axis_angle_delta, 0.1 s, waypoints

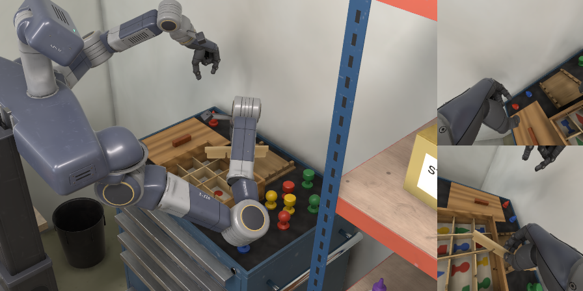R 534 -88 149, 2 2 -100, 63 78 3, 0, tips 15 39 124, 24 53 125, 6 53 125, -10 42 56, -22 41 51. L 579 106 298, 0 0 -100, -100 0 0, 24, tips 15 -20 124, 15 -74 125, 6 -43 74, -10 -40 66, -22 -39 60. Base. Camera -350 -1043 1090, 53 62 -58, 76 -65 0

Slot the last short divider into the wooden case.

right position: -1.3 -0.5 -0.1; rotation: 0.03 0.06 1.00 5.0; thumb: 0.2 1.3 -0.5; index: -0.2 -0.7 -0.3; middle: 0.0 -0.5 -0.3; ring: 0.0 0.0 0.0; little: 0.1 0.0 0.0
left position: 0.0 0.1 0.0; rotation: 0.01 -0.99 0.17 0.1; gripper: 2.4; thumb: 0.0 0.0 0.1; index: 0.0 0.0 0.0; middle: 0.0 0.0 -0.1; ring: 0.0 0.0 0.0; little: 0.1 0.0 0.0
base: 0.0 0.0 0.0
